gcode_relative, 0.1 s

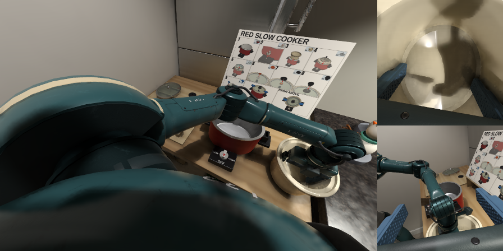R 521 -168 341, -17 97 -18, 99 17 0, 110. L 501 -49 26, 6 3 -100, 31 -95 -1, 103. Base. Head 50 49. Camera 79 60 503, 42 51 -75, 77 -64 0

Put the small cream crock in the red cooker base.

T2 G91 G1 X0.0 Y0.0 Z0.0 A0.0 B0.0 C0.0 S110.0
